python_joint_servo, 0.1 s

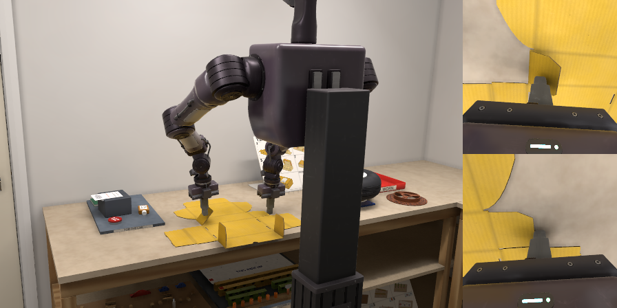R joints 60 23 -100 48 -51 -10 116, 550 -217 13, 9 -1 -100, -3 -100 1, 0. L joints 59 12 -89 46 -57 -14 117, 559 81 49, 8 -10 -99, -3 -99 10, 0. Torso joints 944. Base. Camera -1006 745 664, 87 -44 -22, -44 -90 1
right.servo_j([1.046, 0.402, -1.740, 0.843, -0.894, -0.169, 2.032])
right.gripper.move(0.000)
left.servo_j([1.035, 0.217, -1.557, 0.811, -0.993, -0.251, 2.033])
left.gripper.move(0.000)
torso.move(0.944)
base.move(0.000, 0.000, 0.000)

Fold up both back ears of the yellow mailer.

right.servo_j([1.041, 0.399, -1.740, 0.837, -0.886, -0.166, 2.030])
left.servo_j([0.975, 0.183, -1.531, 0.693, -0.887, -0.124, 1.934])
